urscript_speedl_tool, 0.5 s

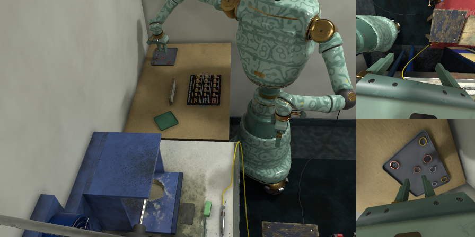R -226 1287 1865, 9 99 13, -87 1 50, 32. L 348 1219 1022, 1 100 0, -31 0 -95, 110. Base. Camera 1358, -7 72 69, 100 10 0

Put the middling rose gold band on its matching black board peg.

speedl(in_tool([0.000, 0.012, 0.010, -0.01, 0.00, 0.01]), a=5) # right
rq_move(181) # right
speedl(in_tool([0.000, 0.000, 0.000, 0.00, 0.00, 0.00]), a=5) # left
rq_move(0) # left
set_base([0.000, 0.000, 0.000])
